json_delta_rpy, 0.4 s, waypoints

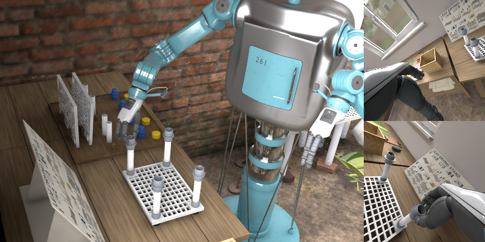R 530 -294 179, 1 7 -100, 100 -1 1, 25, tips 15 26 125, 22 69 125, 4 64 125. L 387 272 310, 0 0 -100, -100 0 0, 96, tips 15 12 123, 21 -106 124, 4 -106 125. Base. Camera 1481 524 1037, -71 -46 -53, -58 81 7

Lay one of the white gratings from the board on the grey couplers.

{"right": {"position": {"x": -4.6, "y": -14.1, "z": 32.3}, "rotation": {"roll": -0.2, "pitch": 0.3, "yaw": 0.0}, "grip": 0.42, "thumb": {"thumb_x": 0.0, "thumb_y": -7.0, "thumb_z": 0.0}, "index": {"index_x": 0.0, "index_y": 5.8, "index_z": 0.0}, "middle": {"middle_x": 0.0, "middle_y": 10.0, "middle_z": 1.0}}, "left": {"position": {"x": 0.0, "y": 0.0, "z": 0.1}}, "base": {"forward": -0.1, "left": 0.3, "turn_left": 0.0}}
